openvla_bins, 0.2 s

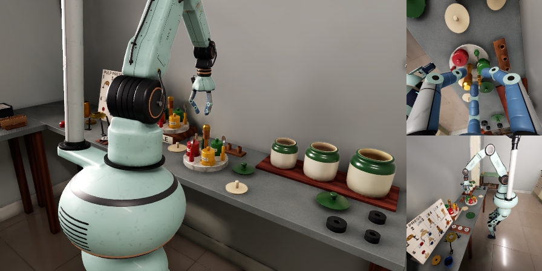R 1 -108 1248, -2 93 36, 100 1 3, 32, tips 0 -24 147, 21 12 147, -20 12 147. Base. Camera 1322, 2 -93 -36

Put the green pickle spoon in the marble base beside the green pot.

117 125 98 128 128 128 57 128 128 128 128 128 128 128 128 128 128 128 128
